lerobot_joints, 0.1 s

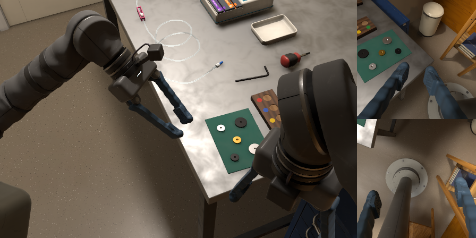R joints 106 37 -81 118 -113 124 -150, 400 -115 276, 0 0 -100, 19 -98 0, 124. L joints 20 42 -7 122 -131 105 -62, 471 184 131, 24 -69 -68, -94 -34 1, 26. Camera 140 -214 847, 38 46 -80, 75 -67 -3
{"right_j1.pos": 106.2, "right_j2.pos": 36.7, "right_j3.pos": -81.0, "right_j4.pos": 118.2, "right_j5.pos": -112.9, "right_j6.pos": 124.3, "right_j7.pos": -150.0, "right_grip.pos": 100, "left_j1.pos": 19.5, "left_j2.pos": 41.8, "left_j3.pos": -6.7, "left_j4.pos": 122.4, "left_j5.pos": -130.5, "left_j6.pos": 104.9, "left_j7.pos": -62.2, "left_grip.pos": 21}

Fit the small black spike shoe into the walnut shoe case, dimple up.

{"right_j1.pos": 106.1, "right_j2.pos": 36.9, "right_j3.pos": -80.9, "right_j4.pos": 118.3, "right_j5.pos": -112.9, "right_j6.pos": 124.2, "right_j7.pos": -150.0, "right_grip.pos": 100, "left_j1.pos": 35.4, "left_j2.pos": 39.6, "left_j3.pos": -25.6, "left_j4.pos": 115.9, "left_j5.pos": -141.9, "left_j6.pos": 110.5, "left_j7.pos": -57.7, "left_grip.pos": 21}
